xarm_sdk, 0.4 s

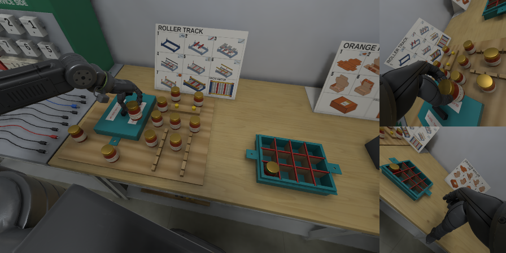R 356 -422 243, 0 0 -100, 97 25 0, 81, tips 13 -10 103, 18 89 104, 3 90 105, -11 90 102, -24 88 86. L 432 379 166, 0 1 -100, -92 38 0, 33, tips 12 -14 104, 20 -60 105, 5 -61 105, -8 -36 47, -18 -34 43. Base. Head 23 52. Camera 121 29 585, 57 24 -79, 39 -92 0
right.set_servo_cartesian([356.0, -421.8, 243.2, 180.0, 0.1, 104.8])
right.set_gripper_position(850)
right.move_thumb(12.5, -10.4, 103.3)
right.move_index(17.7, 89.0, 104.3)
right.move_middle(3.3, 89.6, 105.3)
right.move_ring(-10.5, 89.9, 102.2)
right.move_little(-23.7, 87.8, 85.8)
left.set_servo_cartesian([432.3, 378.6, 166.1, -180.0, 0.5, -112.4])
left.set_gripper_position(352)
left.move_thumb(12.0, -14.3, 104.5)
left.move_index(20.0, -59.8, 105.2)
left.move_middle(4.5, -60.9, 105.1)
left.move_ring(-8.4, -35.5, 47.2)
left.move_little(-18.4, -34.5, 42.8)
base.move(0.0, 0.0, 0.0)
head.move(22.9, 52.1)

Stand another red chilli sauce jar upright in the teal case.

right.set_servo_cartesian([356.1, -422.0, 243.2, 179.9, 0.1, 104.8])
left.set_servo_cartesian([446.9, 252.8, 166.2, -179.9, -0.1, -115.3])
left.set_gripper_position(196)
left.move_thumb(13.5, -36.3, 99.5)
left.move_index(18.7, -49.2, 102.9)
left.move_middle(4.9, -51.3, 102.1)
left.move_ring(-8.5, -35.3, 47.7)
left.move_little(-18.1, -34.5, 42.9)
